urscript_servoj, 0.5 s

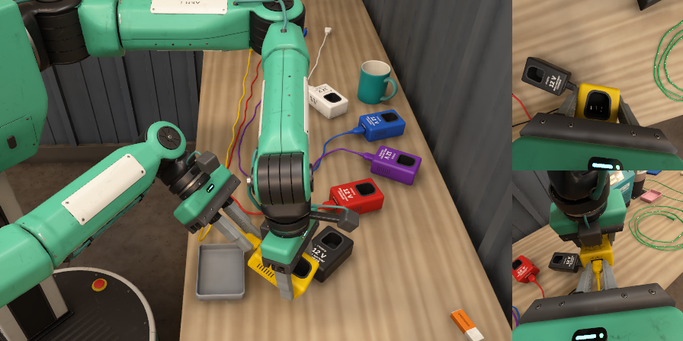R joints 83 -10 -96 92 -149 86 92, 554 250 154, 76 20 -62, 26 -97 0, 18. L joints 90 47 -97 98 -100 79 67, 641 273 109, 15 4 -99, 26 -97 0, 65. Torso joints 649. Camera 928 -131 795, -50 54 -68, 73 68 0
servoj([1.4411, -0.1816, -1.6766, 1.6050, -2.6080, 1.4950, 1.6130]) # right
rq_move(213) # right
servoj([1.5680, 0.8285, -1.6994, 1.7061, -1.7443, 1.3781, 1.1655]) # left
rq_move(105) # left
set_torso([0.649])

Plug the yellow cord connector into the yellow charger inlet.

servoj([1.4432, -0.1842, -1.6732, 1.6090, -2.5967, 1.5046, 1.6094]) # right
rq_move(162) # right
servoj([1.5678, 0.8281, -1.6991, 1.6999, -1.7445, 1.3773, 1.1596]) # left
rq_move(128) # left
